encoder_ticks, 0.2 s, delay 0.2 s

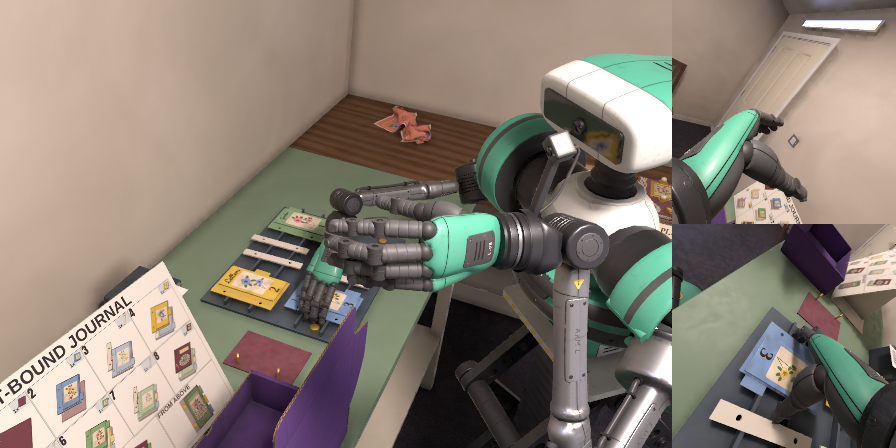R joints -20 48 16 115 69 -74 -46, 342 -355 25, -9 -14 -99, 61 78 -16, 96, tips 1 -6 123, 21 130 107, 4 130 108, -13 131 105, -30 124 85. L joints 59 30 -7 131 24 -84 99, 499 180 610, 73 -67 -11, -68 -70 -22, 96, tips 15 12 123, 21 -106 124, 4 -106 125, -13 -107 122, -28 -104 102. Torso joints 293. Base. Camera 708 705 979, -27 -79 -56, -96 28 6
1819,2598,2233,3356,2837,1211,1527,96,1,-6,123,21,130,107,4,130,108,-13,131,105,-30,124,85,2716,2385,1973,3538,2325,1089,3178,96,15,12,123,21,-106,124,4,-106,125,-13,-107,122,-28,-104,102,293,0,0,2048

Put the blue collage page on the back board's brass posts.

1817,2593,2242,3344,2858,1210,1509,96,2,-5,123,21,130,107,4,130,108,-13,131,105,-30,124,84,2718,2384,1971,3537,2324,1089,3179,96,15,12,123,21,-106,124,4,-106,125,-13,-107,122,-28,-104,102,292,0,0,2048
